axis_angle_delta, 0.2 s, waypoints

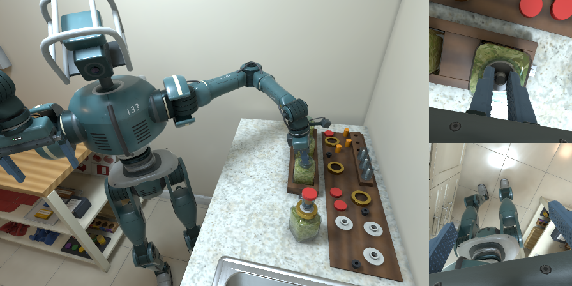R 321 -147 396, 0 0 -100, 0 -100 0, 110. L 285 591 127, 14 21 -97, 84 -54 0, 16. Base. Camera 855 146 761, -77 16 -61, 29 95 -11

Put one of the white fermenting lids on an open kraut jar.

left position: 0.1 0.0 1.3; rotation: -0.96 -0.03 -0.29 0.1; gripper: 2.7
base: 0.0 0.0 0.0
